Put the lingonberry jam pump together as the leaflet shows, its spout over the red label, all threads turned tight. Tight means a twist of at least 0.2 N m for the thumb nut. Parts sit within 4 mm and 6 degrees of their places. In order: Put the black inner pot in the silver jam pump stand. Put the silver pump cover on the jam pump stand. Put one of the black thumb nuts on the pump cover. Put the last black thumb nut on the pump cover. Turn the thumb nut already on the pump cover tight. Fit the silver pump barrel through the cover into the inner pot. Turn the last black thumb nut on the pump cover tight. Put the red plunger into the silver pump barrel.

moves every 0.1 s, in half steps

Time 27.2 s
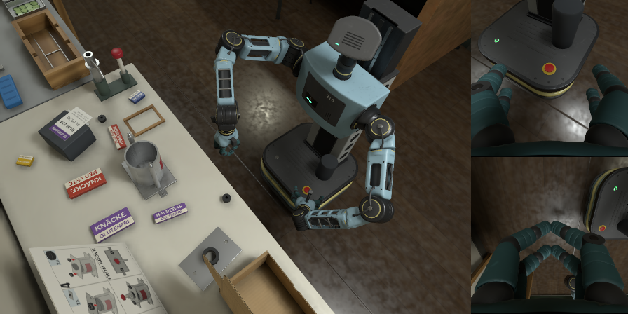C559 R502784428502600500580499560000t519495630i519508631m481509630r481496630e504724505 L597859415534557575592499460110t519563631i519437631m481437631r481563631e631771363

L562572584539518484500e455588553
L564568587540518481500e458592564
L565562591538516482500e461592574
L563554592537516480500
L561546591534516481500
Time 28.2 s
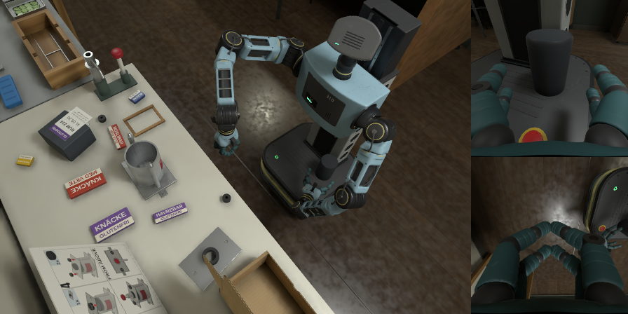C559 R502784428502600500580499560000t519495630i519508631m481509630r481496630e504724505 L618876445555517582583500445110t519563631i519437631m481437631r481563631e622799387

L509502514
hold
hold
hold
L509502512
L517506528
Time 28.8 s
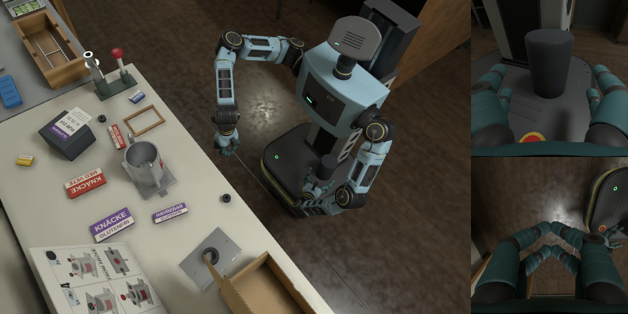C559 R502784428502600500580499560000t519495630i519508631m481509630r481496630e504724505 L619876446554518582583500445110t519563631i519437631m481437631r481563631e622799387

L528510543e503508509
L534512553
L538512558
L538512558
L533510550
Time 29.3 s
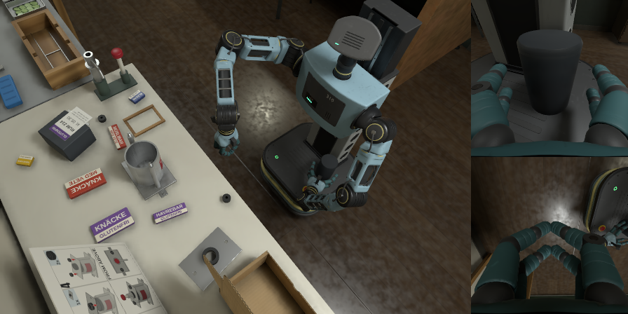C559 R502784428502600500580499560000t519495630i519508631m481509630r481496630e504724505 L626878457555517582583500445110t519563631i519437631m481437631r481563631e624801390

Ri500497498 L528508541
L522506532
L517506528
Ri500497499 L511504517
hold
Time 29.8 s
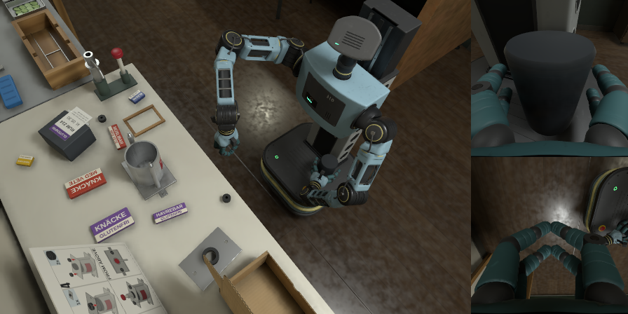C559 R502784428502600500580499560000t519495630i519508630m481509630r481496630e504724505 L630880463555517582583500445110t519563631i519437631m481437631r481563631e626803392

L503500503
hold
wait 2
Lt500494500i500505500m500505500r500495500
hold
Li500505500m500505500r500495500
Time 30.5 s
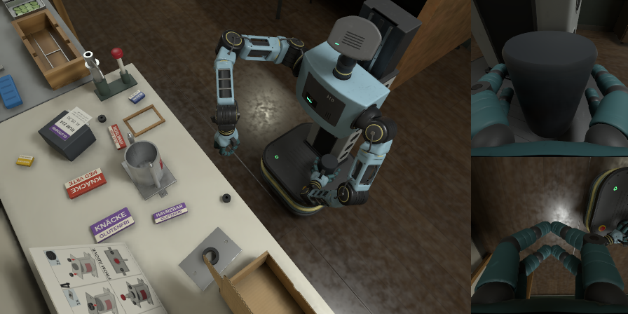C559 R502784428502600500580499560000t519495630i519508630m481509630r481496630e504724505 L631880464554518582583500445102t519559631i519440631m481440631r481560631e626803392

Lt500495500i500505500m500505500r500495500
Lt500495500i500505500m500505500r500495500
Lt500495500i500505500m500505500r500495500
Ri500496499 Lt500495500i500505500m500505500r500495500
Lt500495500i500505500m500505500r500495500
Lt500495500i500505500m500505500r500495500
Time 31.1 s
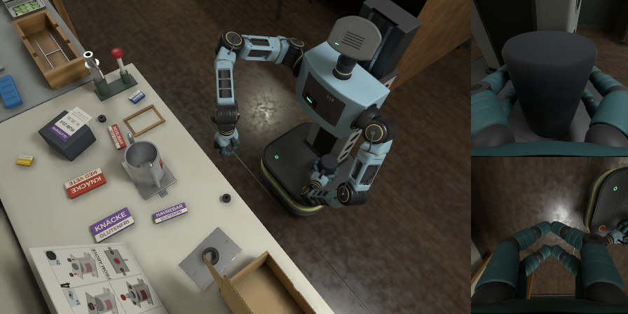C559 R502784428502600500580499560000t519495630i519508631m481509630r481496630e504724505 L631880464554518582583500445084t519550631i519449631m481449631r481551631e626803392

Lt500499500i500505500m500505500r500495500
Lt500497500i500503500m500503500r500497500
Lt500493501i500510501m500510501r500490501
Lt500488501i500516501m500517501r500483501
Lt500487501i500519501m500519501r500481501
hold
Lt500488500
Lm500519500
Li500518500
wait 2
L500490500
L500478500
L499464498
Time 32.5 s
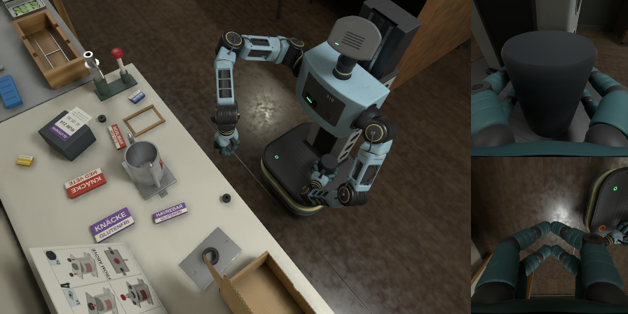C559 R502784428502600500580499560000t519495630i519508631m481509630r481496630e504724505 L631879464554518582583500445081t519548631i519451631m481450631r481549631e627803391

L495456493e501474461
L486446480e498466454
L476440464
L466442448
L461448440
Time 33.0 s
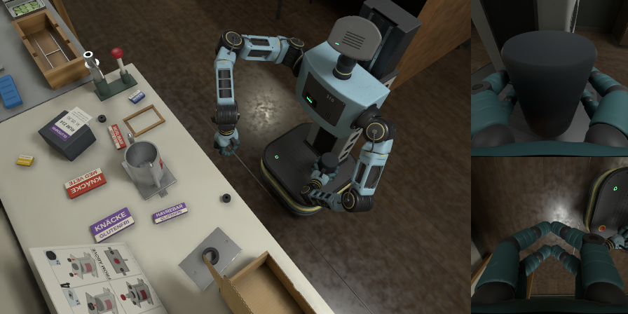C559 R502784428502600500580499560000t519495630i519508631m481509630r481496630e504724505 L627868459554518582583500445081t519548631i519451631m481450631r481549631e627796381

L457456435
Ri500497498 L460460436
L466470447
L473476461e490480484
L485486478
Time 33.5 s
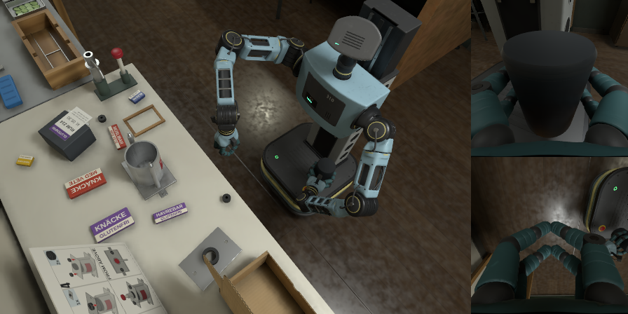C559 R502784428502600500580499560000t519495630i519508630m481509630r481496630e504724505 L619861447554518582583500445081t519548631i519451631m481450631r481549631e627789375

hold
hold
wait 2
R503498501 L500498500
R503492501 L500494500
R503486501e500488500 L500486500e497488499
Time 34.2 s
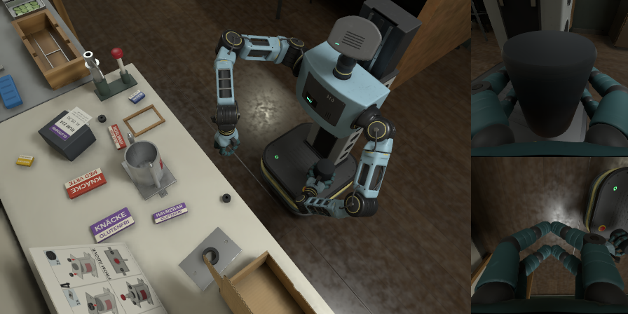C559 R502784428502600500580499560000t519495630i519508630m481509630r481496630e504723505 L619860445554518582583500445081t519548631i519451631m481450631r481549631e626788375

R501476502e499480498 L500478500e498478501
R501468502e499470498 L501468502e497468503
R501462502e499462498 L501460502e499462503
R501454502e499454498 L501452502e498454501
R501446502e501448497 L500446500e500448500
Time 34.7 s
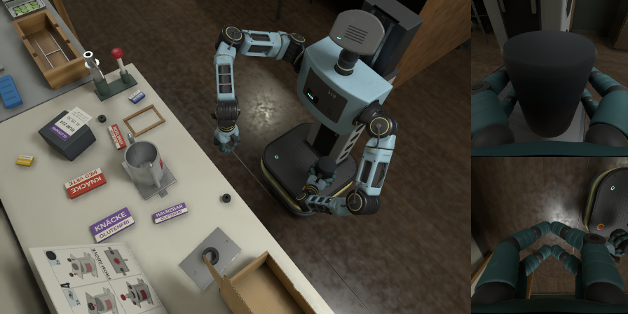C559 R502777428502600500580499560000t519495630i519508630m481509630r481496630e504717505 L618853445554518582583500445081t519548631i519451631m481450631r481549631e626782374

R501436502e502444499 L500438500e501442497
R501432502e502442499 L500434500e502440495
R501434502e502444499 L501436502e502440495
R503440501e501446497 L501440502e501444497
R503444501e501448497 L501444502e500446500
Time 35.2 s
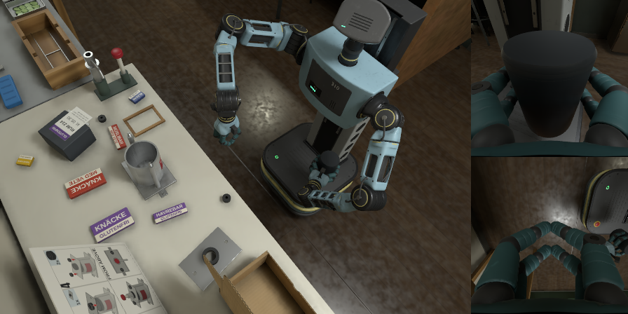C559 R502765428502600500580499560000t519495630i519508630m481509630r481496630e504705505 L618840445554518582583500445081t519548631i519451631m481450631r481549631e626770374

R503446501e499448498 L500446500e500448500
R501448502e499450498 L500448500e499448503
R500448500e499448498 L500448500e499448503
R500446500e499446498 L501444502e498446501
R501446502e501446497 L503446501e498446501
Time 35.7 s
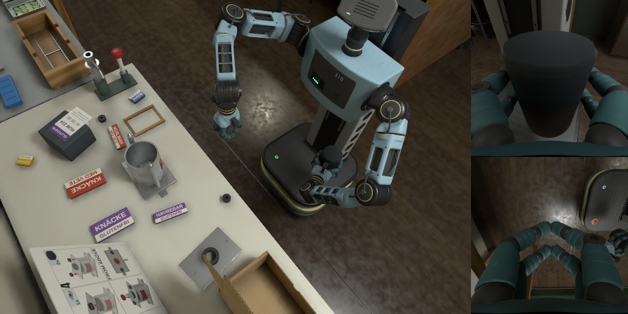C559 R502754428502600500580499560000t519495630i519508630m481509630r481496630e504694505 L618829445554518582583500445081t519548631i519451631m481450631r481549631e626759374

R501446502e499446498 L503446501e498446501
R501444502e499446498 L500444500e500446500
R501444502e499446498 L500444500e500446500
R503446501e499448498 L501446502e498446501
R503442501e499446498 L501444502e500446500
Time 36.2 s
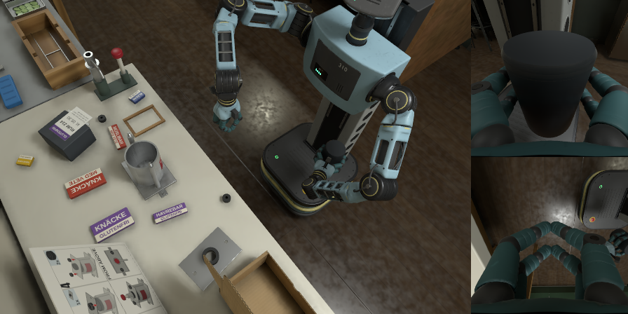C559 R502743428502600500580499560000t519495630i519508630m481509630r481496630e504683505 L618818445554518582583500445081t519548631i519451631m481450631r481549631e626748374

R503444501e499446498 L501444502e500446500
R501444502e499446498 L500444500e500446500
R501446502e499446498 L502446499e498446501
R501442502e499446498 L500442500e500444500
R501444502e499446498 L501444502e498444501
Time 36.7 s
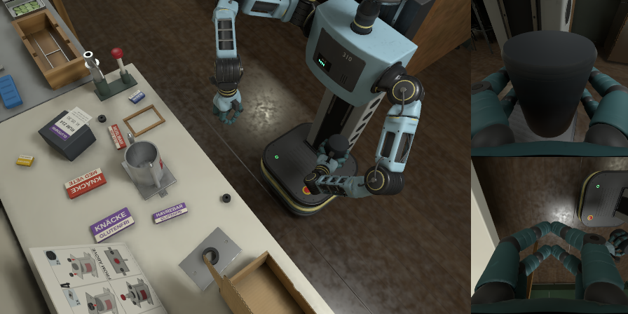C559 R502731428502600500580499560000t519495630i519508630m481509630r481496630e504672505 L618807445554518582583500445081t519548631i519451631m481450631r481549631e626736374

R501444502e499446498 L501444502e498446501
R501444502i500496499e499446498 L501444502e500446500
R501444502e499446498 L501444502e500446500
R503446501e499446498 L501446502e498446501
R503444501e499446498 L503444501e498446501
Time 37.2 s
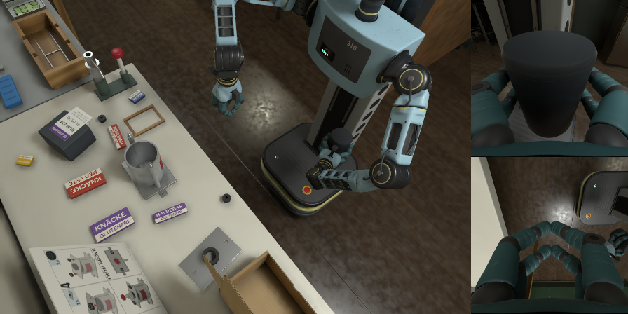C559 R502720428502600500580499560000t519495630i519508630m481509630r481496630e504661505 L618796445554518582583500445081t519548631i519451631m481450631r481549631e626725374

R503442501e499444498 L501444502e498444501
R501442502e499444498 L500442500e500444500
R501442504e499444498 L500442500e498444501
R501442504e500444500 L501442502e500442500
R501442502e499444498 L503444501e498444501
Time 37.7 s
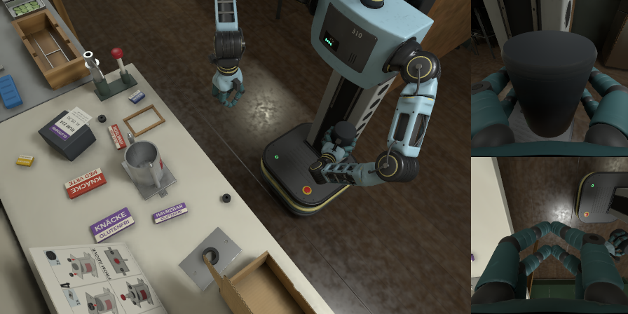C559 R502708428502600500580499560000t519495630i519508630m481509630r481496630e504649505 L618784445554518582583500445081t519548631i519451631m481450631r481549631e626714374

R501442502e501444497 L503444501e498444501
R501444502e501446497 L501444502e498444501
R503444501e499446498 L501442502e500444500
R503444501e499446498 L501442502e498444501
R501442502e499444498 L501442502e500444500
